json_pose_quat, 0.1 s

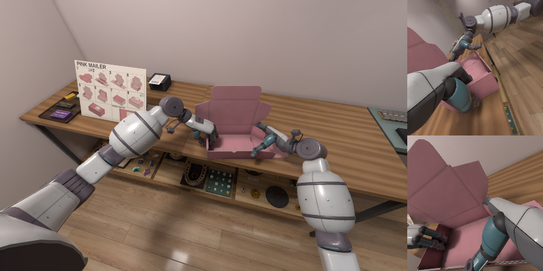R 680 -67 58, -13 87 -47, 98 6 -17, 119, tips 19 -44 130, 30 161 130, 6 162 131. L 637 124 30, 3 -14 -99, -23 96 -14, 3, tips 22 -48 151, 30 -71 154, 6 -72 153. Base. Head 14 49. Camera 164 19 635, 64 16 -75, 25 -97 0
{"right": {"position": [0.680, -0.067, 0.058], "rotation": [0.422, -0.619, -0.593, -0.295], "gripper": 0.119, "thumb": [0.019, -0.044, 0.130], "index": [0.030, 0.161, 0.130], "middle": [0.006, 0.162, 0.131]}, "left": {"position": [0.637, 0.124, 0.030], "rotation": [0.007, -0.117, 0.991, -0.069], "gripper": 0.003, "thumb": [0.022, -0.048, 0.151], "index": [0.030, -0.071, 0.154], "middle": [0.006, -0.072, 0.153]}, "base": [0.000, 0.000, 0.000], "head": [0.250, 0.851]}

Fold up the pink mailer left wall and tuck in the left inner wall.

{"right": {"position": [0.665, -0.070, 0.051], "rotation": [0.385, -0.670, -0.532, -0.346], "thumb": [0.011, -0.040, 0.132], "index": [0.029, 0.160, 0.131], "middle": [0.006, 0.160, 0.132]}, "left": {"position": [0.664, 0.126, 0.028], "rotation": [0.000, -0.013, 0.997, -0.070], "gripper": 0.000, "thumb": [0.025, -0.072, 0.141], "index": [0.029, -0.050, 0.145], "middle": [0.007, -0.062, 0.149]}}
